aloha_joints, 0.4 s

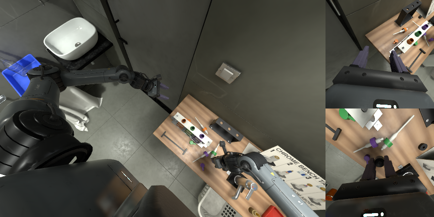R joints 69 46 -111 103 -57 -22 -93, 368 -245 1015, 0 0 -100, 84 -55 0, 27. L joints 13 64 -42 108 -29 -5 -130, 469 240 1116, 47 -57 -67, -77 -64 0, 61. Torso joints 712. Base. Camera 200 34 1816, 24 21 -95, 66 -76 0
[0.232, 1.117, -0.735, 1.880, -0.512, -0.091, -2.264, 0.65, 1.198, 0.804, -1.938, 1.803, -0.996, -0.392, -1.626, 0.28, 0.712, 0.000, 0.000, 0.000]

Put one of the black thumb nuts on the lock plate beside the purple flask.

[0.232, 1.118, -0.735, 1.881, -0.512, -0.091, -2.263, 0.65, 1.346, 0.654, -1.918, 1.818, -1.137, -0.292, -1.941, 0.23, 0.712, 0.000, 0.000, 0.000]
